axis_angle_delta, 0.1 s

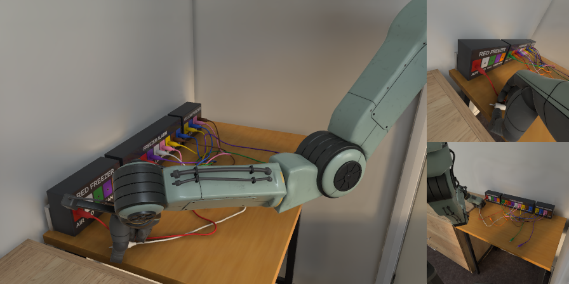R 569 387 0, 25 12 -96, 46 -89 1, 8, tips 22 37 128, 24 76 130, 8 52 89, -13 48 79. Camera 131 798 494, 44 -80 -41, -88 -48 0

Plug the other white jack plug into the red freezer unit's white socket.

position: -0.7 -0.6 -0.1; gripper: 0.8; thumb: 0.0 0.1 0.0; index: 0.0 -0.1 0.1; middle: 0.0 0.0 0.0; ring: 0.0 0.0 0.0
